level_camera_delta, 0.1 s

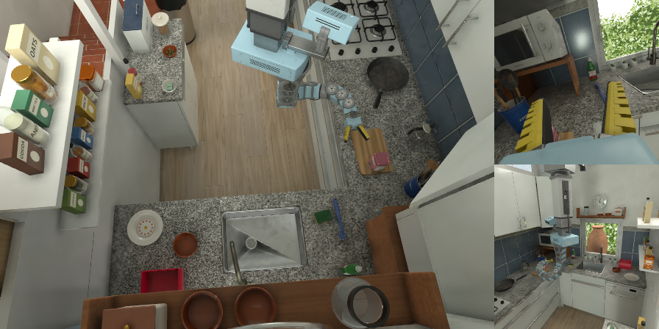R 568 1551 707, 9 2 -100, -100 0 -9, 90. Base. Camera 1806, -2 94 35, 100 2 0

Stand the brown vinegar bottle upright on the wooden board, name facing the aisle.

R482489496498501500500 B500500500
